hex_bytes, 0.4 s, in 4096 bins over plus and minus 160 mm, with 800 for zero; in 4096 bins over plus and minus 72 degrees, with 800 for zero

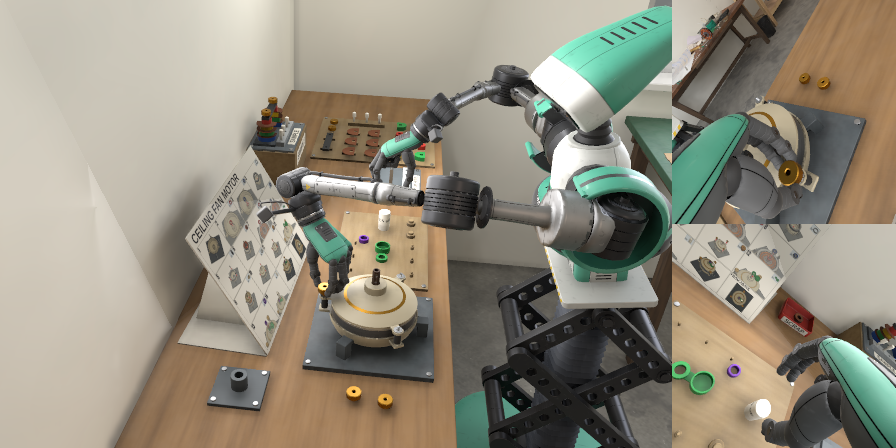R 167 775 1482, 0 100 -1, -100 0 10, 51, tips 15 14 124, 23 80 125, 6 80 125, -10 40 66, -22 39 60. L 4 823 1105, 0 100 -1, -73 1 68, 22, tips 15 -26 125, 24 -63 126, 6 -62 126, -10 -40 66, -22 -39 60. Base. Camera 926, 2 52 85, 100 -3 0

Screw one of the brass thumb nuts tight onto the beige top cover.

8008008008008008007758008008008008008008008008008008008008008008007FC7EC8057FB809C64F8F83066A7687DB89C7B37FF8867A78008017DF80A7F37E6800800800
